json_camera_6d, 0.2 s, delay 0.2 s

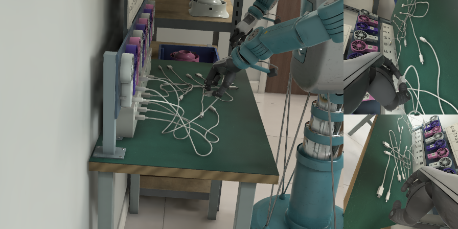R 254 -272 1984, -38 74 56, -57 29 -77, 15, tips 18 26 106, 17 68 108, 7 43 74. L 110 -56 1436, -50 86 14, 41 38 -83, 5, tips 18 -33 106, 18 -60 108, 7 -45 63. Base. Camera 605, 6 -92 -39
{"right": {"position": [0.254, -0.272, 1.984], "rotation": [0.725, 0.614, -0.312, -0.574, 0.286, -0.767], "gripper": 0.015, "thumb": [0.018, 0.026, 0.106], "index": [0.017, 0.068, 0.108], "middle": [0.007, 0.043, 0.074]}, "left": {"position": [0.110, -0.056, 1.436], "rotation": [0.762, 0.357, 0.541, 0.413, 0.376, -0.829], "gripper": 0.005, "thumb": [0.018, -0.033, 0.106], "index": [0.018, -0.060, 0.108], "middle": [0.007, -0.045, 0.063]}, "base": [0.000, 0.000, 0.000]}

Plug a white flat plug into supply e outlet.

{"right": {"position": [0.254, -0.272, 1.984], "rotation": [0.725, 0.615, -0.312, -0.573, 0.286, -0.768], "gripper": 0.015, "thumb": [0.018, 0.025, 0.106], "index": [0.017, 0.068, 0.108], "middle": [0.007, 0.043, 0.074]}, "left": {"position": [0.098, -0.066, 1.477], "rotation": [0.817, 0.475, 0.327, 0.135, 0.392, -0.910], "gripper": 0.000, "thumb": [0.019, -0.043, 0.100], "index": [0.020, -0.050, 0.102], "middle": [0.007, -0.045, 0.063]}, "base": [0.000, 0.000, 0.000]}
